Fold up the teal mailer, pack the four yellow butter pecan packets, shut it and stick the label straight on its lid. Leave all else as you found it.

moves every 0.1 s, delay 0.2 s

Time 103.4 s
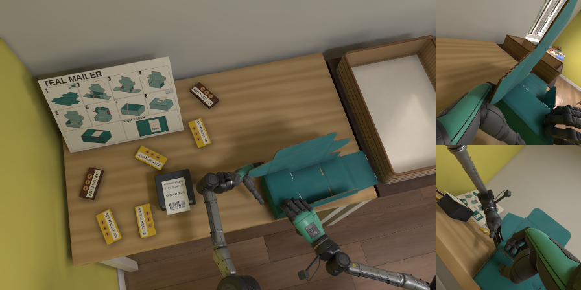C568 R559810319464569563457428554031t515524624i521569626m504570625r487565622l473566610e670804255 L543813340579552468468491406096t515512623i521394624m504394625r487394622l472396602e516779252

L513507496508486489500m500501500e490523466
L513506498507487490500m500501500e495520471
L510505499505491493500i501505502
L506503499
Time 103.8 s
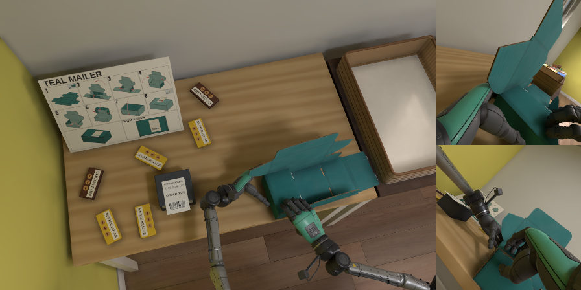C568 R559810319464569563457428554031t515523624i521569626m504570625r487565622l473566610e670804255 L547816340589544489484507402096t515510624i521393624m504395625r487395622l472397603e513787239

Li500505502
L504502499t500496501i500503501m500501500r500502500
Lt500489503i500505502m500503501r500505500l500504502
R501502502498500501500t500501500i500500499 Lt500482504i500508502m500505500
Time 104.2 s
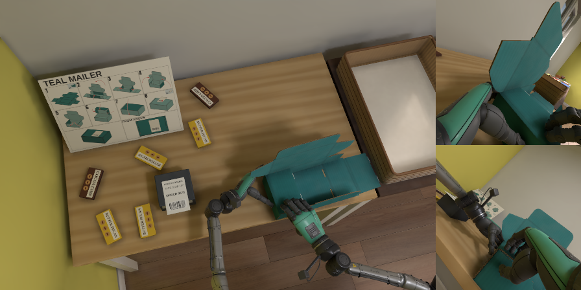C568 R560809319464569563457428555032t515522624i521569626m504570625r487565622l473566610e670804255 L548816340591541495489511401096t515513623i521395624m504396625r487395622l472397603e513789237

R503503503493499505500i500500499 L503502499501498499500t501484504m500504501
R505503504488498509500t500499500i500501500 L503503499t501489503i500506502m500501500
R507504505485498511500t501500500i500500501m500499500 L502503498t501493502i500503501m500499500
R507504505484498511500t500499500i500500501m500499500r500501500l500501500 L502503498501497500500t501494502i500501501m500498500
